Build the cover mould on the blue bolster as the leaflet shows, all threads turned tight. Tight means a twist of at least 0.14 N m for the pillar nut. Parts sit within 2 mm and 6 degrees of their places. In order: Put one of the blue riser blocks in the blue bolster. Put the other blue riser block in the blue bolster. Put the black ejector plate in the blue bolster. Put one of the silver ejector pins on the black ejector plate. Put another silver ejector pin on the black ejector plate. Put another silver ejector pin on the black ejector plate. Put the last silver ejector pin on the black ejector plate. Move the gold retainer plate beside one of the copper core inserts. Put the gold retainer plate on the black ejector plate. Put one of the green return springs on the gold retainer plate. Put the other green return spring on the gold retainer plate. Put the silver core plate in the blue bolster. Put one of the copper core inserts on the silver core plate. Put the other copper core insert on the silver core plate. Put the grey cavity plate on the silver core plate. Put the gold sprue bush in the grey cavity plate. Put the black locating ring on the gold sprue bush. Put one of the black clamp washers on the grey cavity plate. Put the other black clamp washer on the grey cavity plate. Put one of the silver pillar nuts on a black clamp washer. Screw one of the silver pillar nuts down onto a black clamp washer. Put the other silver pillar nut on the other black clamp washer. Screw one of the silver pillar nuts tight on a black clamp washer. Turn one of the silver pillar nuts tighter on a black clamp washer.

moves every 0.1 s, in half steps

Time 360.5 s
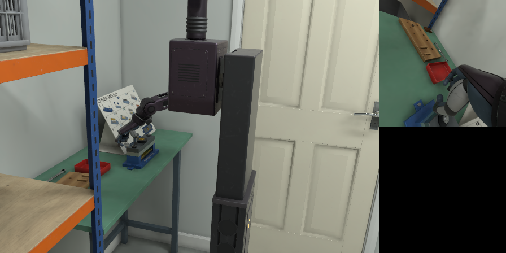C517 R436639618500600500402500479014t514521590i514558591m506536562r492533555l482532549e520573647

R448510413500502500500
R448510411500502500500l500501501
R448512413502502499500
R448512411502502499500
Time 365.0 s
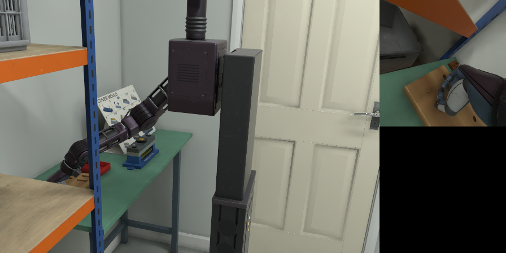C517 R387660539500600500401500485004t514526590i515549592m506536558r492534552l483534547e461593581

Rl500500499
R502498499
hold
hold
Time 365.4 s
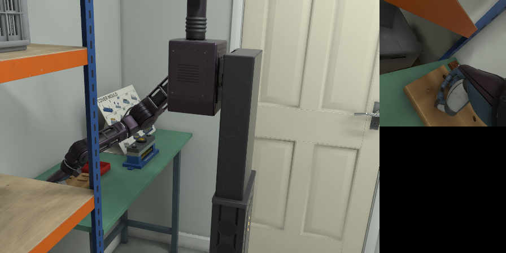C517 R388660539500600500401500485004t515526590i516548592m506536557r491534550l482534546e460593582

R499492498
R501482502
R508474514500504500500e498492536
R517470532500508500500e503496555
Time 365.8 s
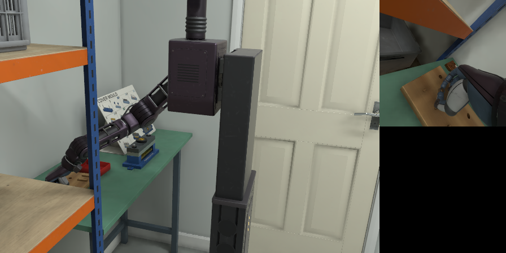C517 R388656541500600500401500487004t515526590i516548592m506536557r491534550l482534546e460592586

R531474558500514500500e523506573
R543480579500522500500e539514580
R548484590500524500500
R549484594500524500500
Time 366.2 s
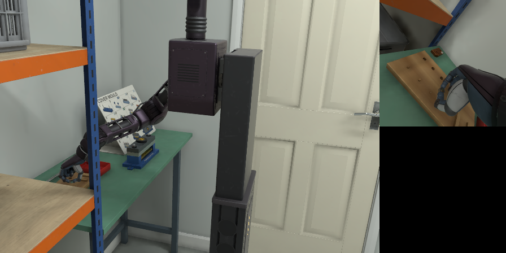C517 R396652556499600500400499500004t515526590i516548592m506536557r491534550l482534546e468594603

R550484596499526498500
R550484596499526498500e554496572
R549482594502526499500e553490570
R549482592502526499500e553486564
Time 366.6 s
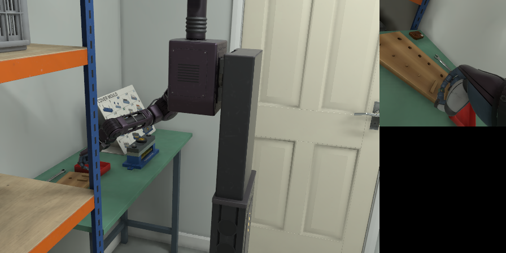C517 R409647580500600500402500522004t515526590i516548592m506536557r491534550l482534546e480594619

R549484594500526500500e557482563
R549484594500524500500
R549484594502524499500
R549484594502526499500
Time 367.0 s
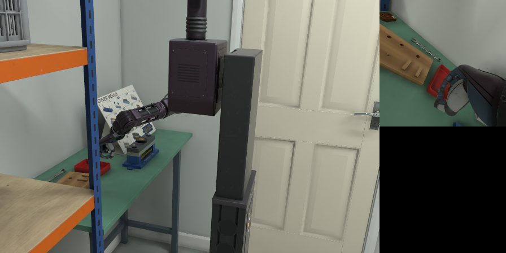C517 R418644599499600500408500538004t515526590i516548592m506536557r491534550l482534546e493589632

R549482594500526500500
R550482596499526498500e553456549
R549484594499524498500e550450546
R547484595502526499500e551450540
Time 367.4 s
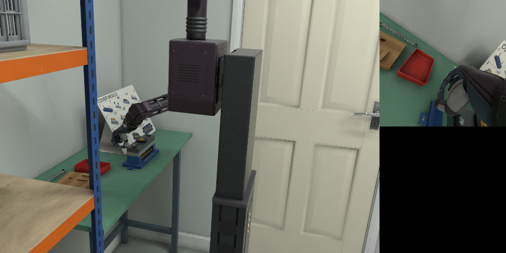C517 R431640623500600499418500557004t515526590i516548592m506536557r491534550l482534546e505580643

R549484594502526499500
R549484594500526500500
R549488594500526500500
R550492596502526499500
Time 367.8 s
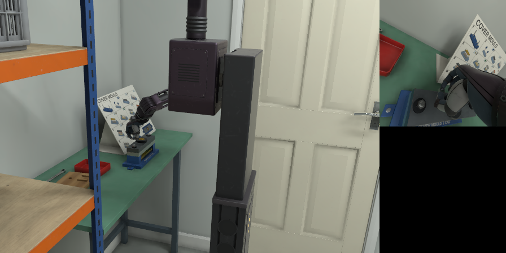C517 R442637644500600500431500572004t515526590i516548592m506536557r491534550l482534546e516569649

R548494597502526499500
R548496597500526500500
R546500589500524500500
R542502582502522499500
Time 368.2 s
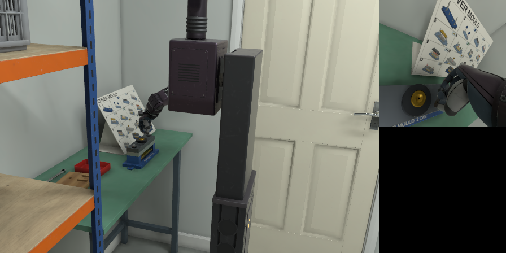C517 R452637665500600500446500584004t515526590i516548592m506536557r491534550l482534546e523559653

R534506561502516499500
R522508540500510500500
R509506518500506500500
R501502504
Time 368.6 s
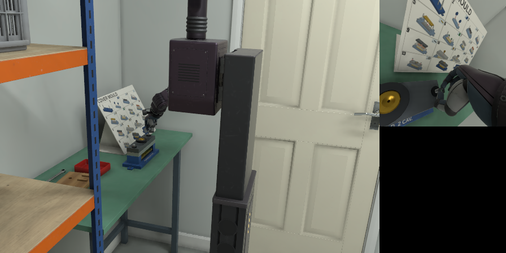C517 R456638672499600500452500588004t515526590i516548592m506536557r491534550l482534546e524556653

R499500498
hold
hold
Re505508496
Re509518493
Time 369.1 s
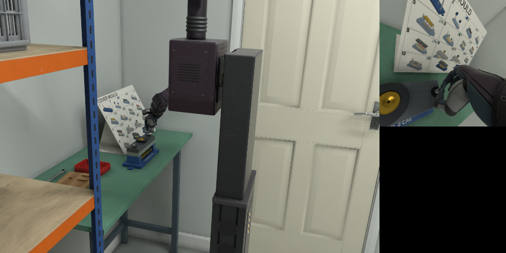C517 R456639672500600500452500588004t515526590i516548592m506536557r491534550l482534546e525557653

Re512520492
Re514522490
Re515526487
Re517530485
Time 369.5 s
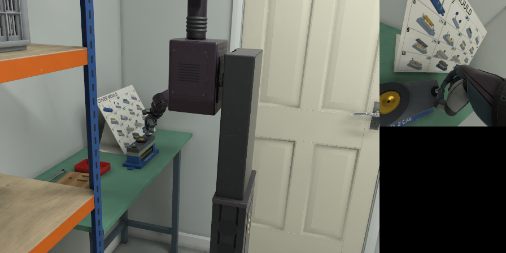C517 R456639672500600500452500588004t515526590i516548592m506536557r491534550l482534546e528562651

hold
hold
hold
R498500499500458500500
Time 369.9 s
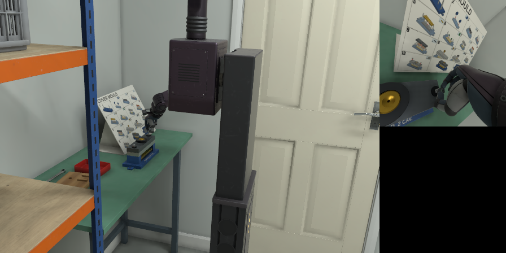C517 R456639672500600500448500586004t515526590i516548592m506536557r491534550l482534546e529564649

R498500499500418500500
R499498498500418500500
R499498498500432500500
R499498498500440500500
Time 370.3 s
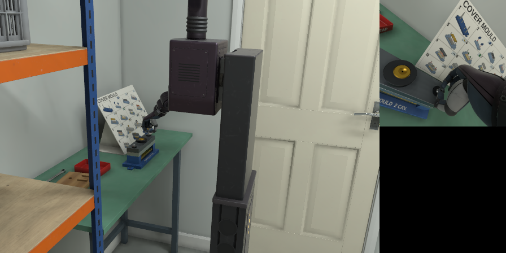C517 R456639672500600500410500544004t515526590i516548592m506536557r491534550l482534546e529554653

R499498498500450500500
R500496500500460500500
R500498500500468500500
R499498498502470499500
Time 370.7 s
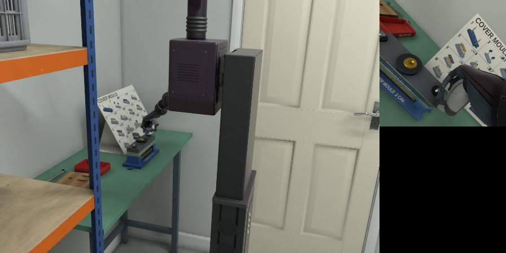C517 R456639673500600500401500516004t515526590i516548592m506536557r491534550l482534546e526550654

R498500494500470500500
R498498494500468500500
R498498494500464500500
R497500497500440500500
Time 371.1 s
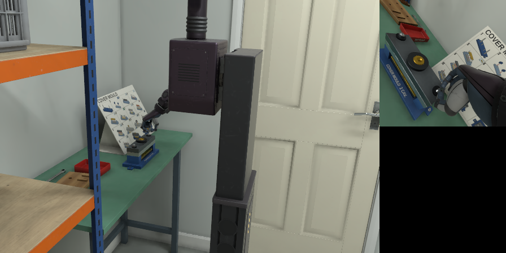C517 R456639673500600500401500489004t515526590i516548592m506536557r491534550l482534546e526554654

R497500497500414500500
R497498497500402500500
R497498497500406500500
R498498494500440500500
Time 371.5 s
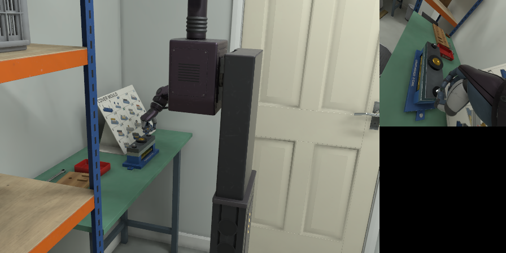C517 R455639673499600499429499430004t515526590i516548592m506536557r491534550l482534546e515566650

hold
hold
hold
R499500498497500497500
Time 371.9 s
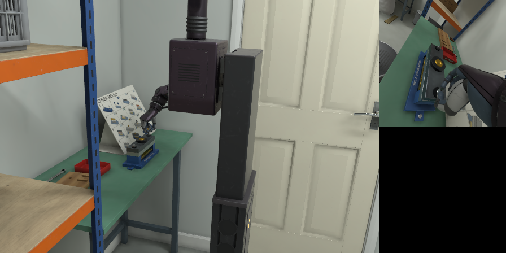C517 R456638673500600499431499427004t515526590i516548592m506536557r491534550l482534546e513567650

R496500499493500496500
R495500497491500496500
R497500497493500498500
R499504496
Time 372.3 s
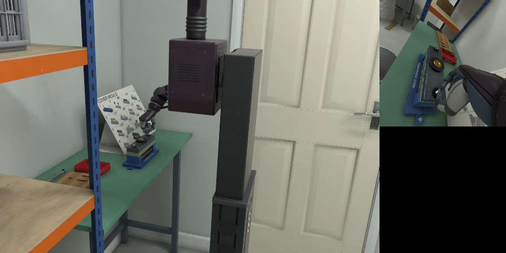C517 R455639672502600494432497427004t515526590i516548592m506536557r491534550l482534546e508569649

R501508496
R501510498500500500500
R499510498
R499506498
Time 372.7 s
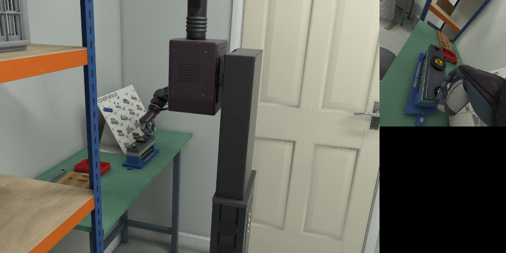C517 R455641672502600493432496427003t515526590i516549592m506536557r491534550l482534546e506570648

Rt500503500i500496498m500501499
hold
hold
R502500499501540498500t501505498i501494496
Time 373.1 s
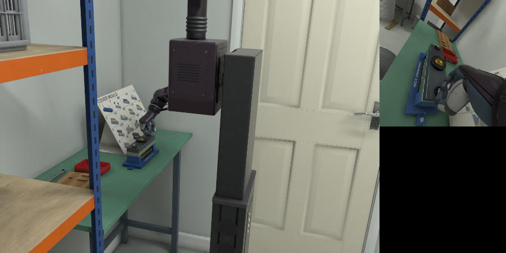C517 R454641672502600494429497430004t515527591i515548592m506537556r491534550l482534546e506571648

R502500499503578495500t501508497i502491495m500500499r500501499l500501499
R504498499502594493500m500500498r500501498l500501498e588452519
R504496499501592496500t501508497m500500498
R503498497499572498500m500500498r500501498
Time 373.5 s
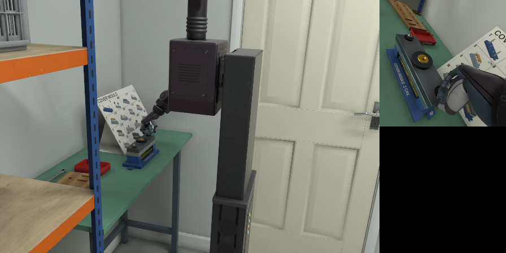C517 R455641673502600494401502488002t514528590i516548591m506537554r491535549l482535544e523562652

R501498496499550498500l500500499
R501498496501540498500t502507497
R503498495501540498500
R503498495501538498500
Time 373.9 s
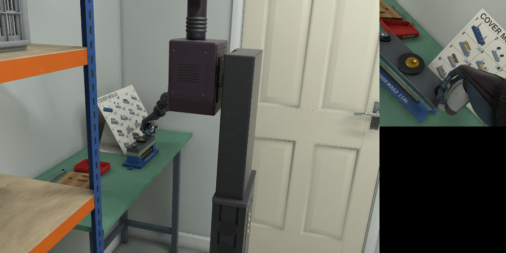C517 R455642673502600493401503515002t514528591i516548591m506537553r492536548l482535543e525555653

R503498495501536498500
R502498493499534498500
R502498493499534498500
R503498495501534498500
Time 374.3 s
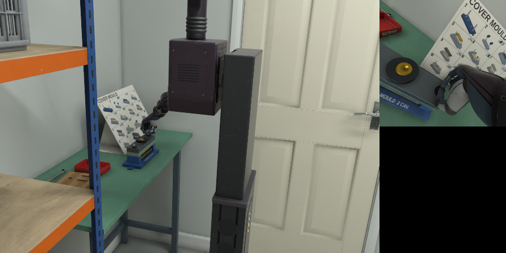C517 R455642673502600493410505543002t514528591i516548591m506537553r492536548l482535543e525553654

R501498496502534499500e514520492
R502498493501546498500
R502498493503570495500
R501498496505590495500
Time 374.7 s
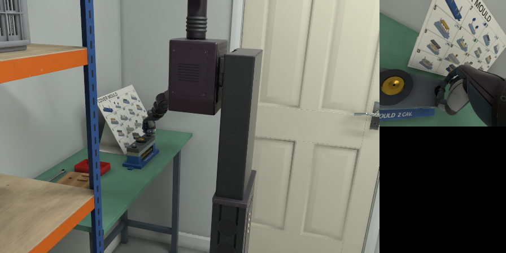C517 R455641672502600493436507577002t514528591i516548592m506537553r492536548l482535543e527559652

R501498496503594495500e481558483
R502498493505576496500t501504498i500495497
R501500496513534501500t500501500i500499500e488522493
R501500498513482503500t500498500i500501500
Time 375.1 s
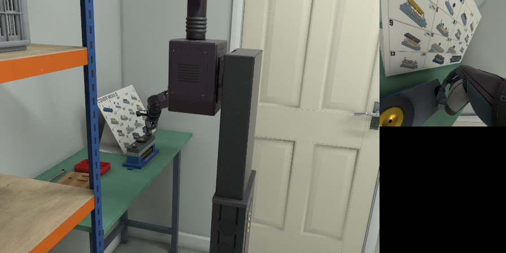C517 R456642673500600498470502596004t514527591i516549592m506537553r492536548l482535543e524568649

R502500499507432502500t500496500i500504500
R502502499502406499500t500494499i500506499m500500502r500500501l500500501
R500500500499400498500t500497500i499506499m500499505
R499500498498408499500i499503500m500499506r500498505l501498504
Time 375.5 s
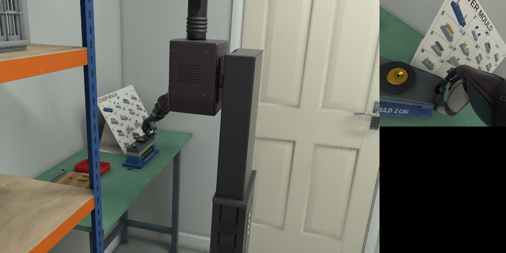C517 R456642672501600500422501563011t514522590i516555591m506537556r492536548l481535544e527558652

R498496501499438502500m499500505r500499503l500499503
R498496501501464502500m499500504l501498503
R499498498500474500500r500500502l501499502
R499498498500476500500l501499502
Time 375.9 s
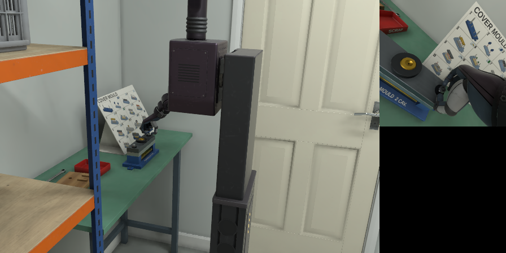C517 R456642673501600500405501530011t514523591i515556592m505536562r492534552l482532548e526553654

R499498498500476500500
R499500498500478500500r500500502l500500501
R499500498500478500500
R499498496500476500500
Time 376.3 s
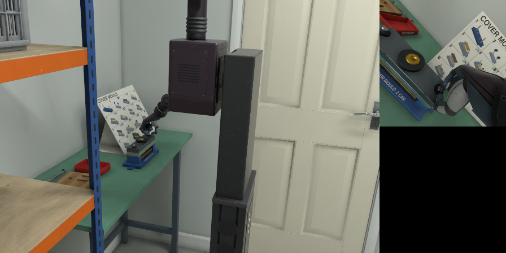C517 R456642673501600500401501513011t514523591i515556592m505536562r492534555l482532549e524552654

R498498494500468500500l500501501
R496498495500450500500r500499501
R496498495500436500500
R497498497500424500500t500505500i500495500
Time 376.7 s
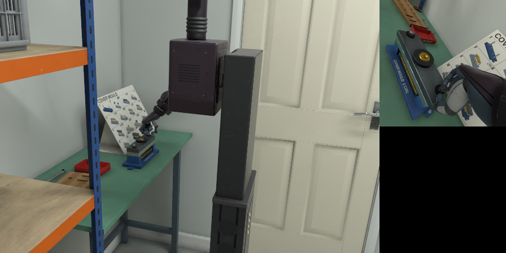C517 R455642673501600500403501474011t514523591i515556592m505536562r492533556l482533550e523558653

R498500499500410500500
R499500496500410500500t501504500i501495500
R498498494500446500500i500500499
R501498496499482498500
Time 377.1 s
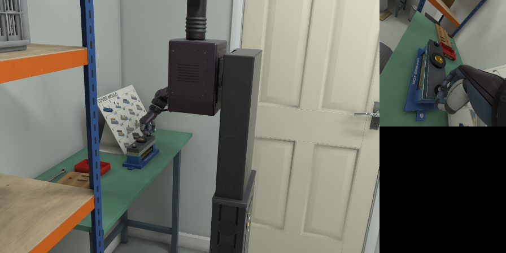C517 R455642673500600500428500431004t515527591i515553591m505536562r492533556l482533550e512567650

Rt500498499i500497499
Rt500501498i501494498m500500499r500501498l500500498
R501498498500514500500t501505497i502491497m501500497r500500497
R502500499502556499500t501506497l501500498
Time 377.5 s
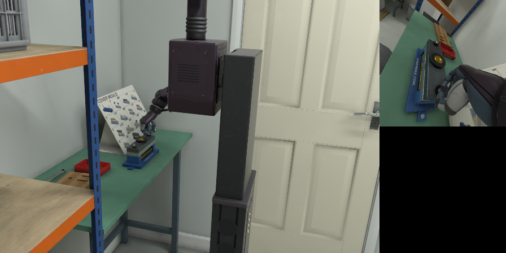C517 R455642673501600500422500438003t515528589i516549591m505536560r492534553l482533548e512567650

R504498501502588499500t501506498i501492497m500500497r500500498l501501498
R506496498501586502500t501506498m500500497r500500498e554448514
R504498499501574502500r500500498l500500498
R502500499502568499500i501492496m500500497r500500498l500500498
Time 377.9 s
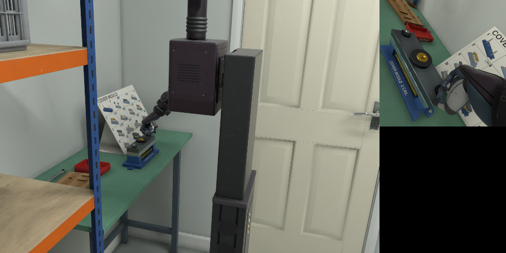C517 R455642673501600500401501487002t515529590i515550591m506536557r492534551l482534547e524557653

R502500499500554500500r500500498
R503498497501536502500m500500498r500500498l500500498
R503498497500526500500t500506497m500501498r500501498
R503498495500524500500l500501498
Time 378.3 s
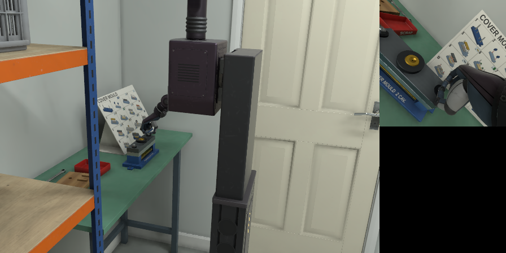C517 R455642673501600500402501518002t516529589i515549591m505537554r492534549l482534544e524552654

R503498495500526500500
R503498495500526500500
R501500496500524500500r499501499
R501498498501524502500
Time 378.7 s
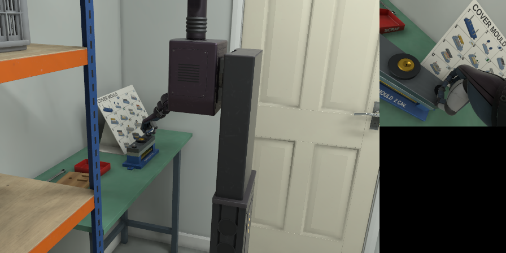C517 R455642673501600500407501538002t515528589i515549591m505537553r491535548l482535543e525553654

R503498497501528502500t500505498i501493497
R503500495500554500500r500501499
R503500495500588500500t500506498i501492496
R501498498502606499500i502492496
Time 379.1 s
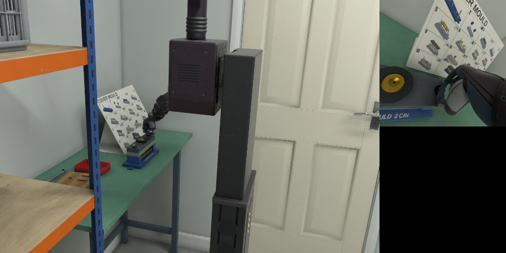C517 R456642673500600500437500577002t515528590i515549591m505537553r491536547l482535543e527558652

R501498498502608499500t500505498i501493497
R501498496502570499500t500502499i500497499
R501500496500518500500t500500499i499501500
R501500498500462500500t500498500i499503500
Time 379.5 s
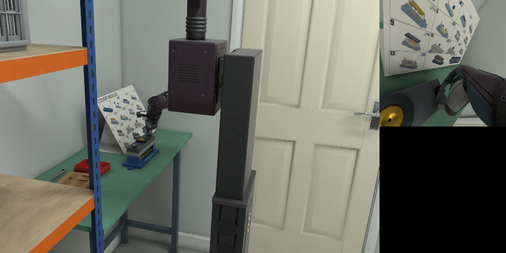C517 R456642673500600500468500595004t514527590i515550592m505537553r491536547l482535543e524567649

R501500498500418500500t500496500i499505499
R499500498500400500500
R499500498498398499500t500498500i499503500m500500501r500499501l500500501
R499498498498418499500m500499505l501498502
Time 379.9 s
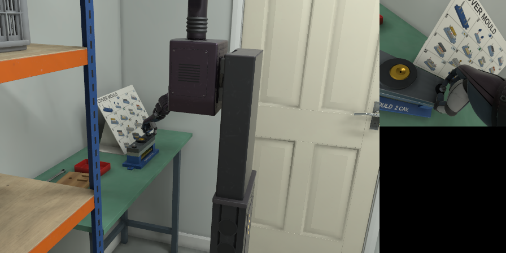C517 R456642673502600500414502551010t514524590i514555591m505537554r491535547l482535543e527556653

R496496499501450502500m500500505r500498505l500498504
R498496499501472502500i500501500m500500505
R501498498498478501500m500500504l500500503
R501498498500478500500r500500502
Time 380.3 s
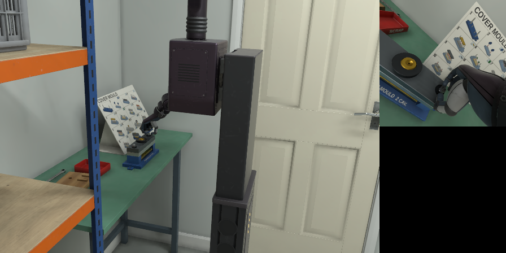C517 R456642673501600499404501530010t514524590i514556591m505537560r492534552l482533547e525553654

R499498498500478500500m500500502r500500502
R499500498500478500500l501500501
R499498498502478499500m500500501r500500502l500500501e488496503
R498498494500476500500l500500501
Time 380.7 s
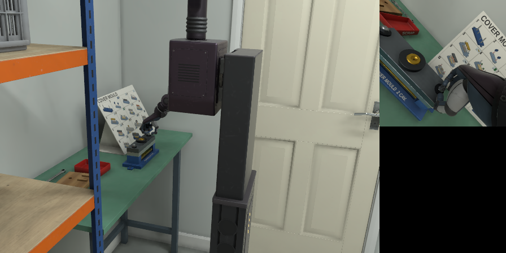C517 R456642673501600501401501513010t514524590i514556591m505537562r492534554l482533549e523551655

R496498495500474500500l500500501
R498500494500456500500r500500501
R497498497500438500500l501500501
R497498497498426501500t500504500i500495500
